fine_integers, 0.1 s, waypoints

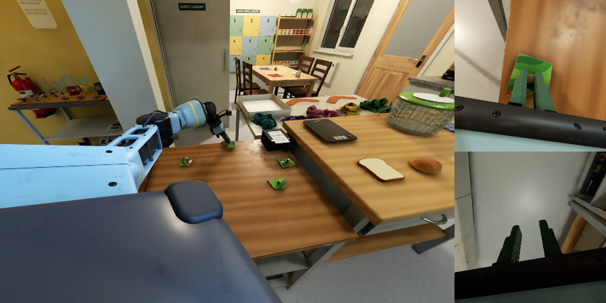R 385 -365 241, 0 0 -100, 0 100 0, 30. L 568 650 43, 43 -25 -87, -50 -87 1, 11. Base. Head 56 38. Camera 167 72 513, 45 65 -61, 83 -56 0
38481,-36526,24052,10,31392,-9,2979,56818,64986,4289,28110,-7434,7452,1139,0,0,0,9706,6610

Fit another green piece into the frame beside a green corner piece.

38506,-36459,24084,2,31414,4,2979,54827,64562,7884,26718,-10158,7195,43,-22,-21,-6,9555,6645
